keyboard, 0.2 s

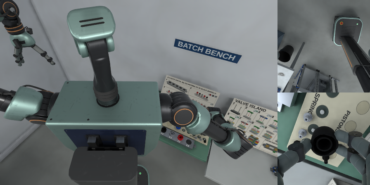R 468 1008 523, 0 100 0, -3 0 100, 31, tips 0 -25 145, 12 23 146, -12 23 147. L -481 436 575, 0 100 0, 100 0 0, 126, tips 0 75 145, 12 -74 147, -12 -74 147. Base. Camera 1882, 1 75 66, 100 -1 0

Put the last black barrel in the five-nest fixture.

R> a33 r1 s24 x15
